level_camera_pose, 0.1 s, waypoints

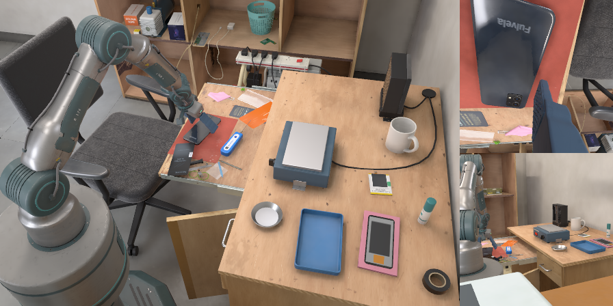R -199 1082 1223, 8 92 38, -83 -15 54, 90. Camera 1115, -4 72 69, 100 6 0
R450770556508592538417485554090

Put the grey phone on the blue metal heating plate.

R452774558508592538416486553090
